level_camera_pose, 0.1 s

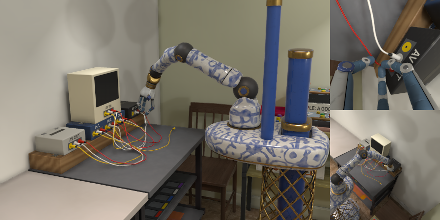R -146 503 1975, -36 93 10, -84 -37 39, 20, tips 0 -36 147, 8 -6 142, -7 -5 142. Base. Camera 608, 0 25 97, 100 2 0
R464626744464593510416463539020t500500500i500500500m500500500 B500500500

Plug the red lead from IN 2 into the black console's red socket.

R465626743473596506412473539002t500501500i490502496m510502496
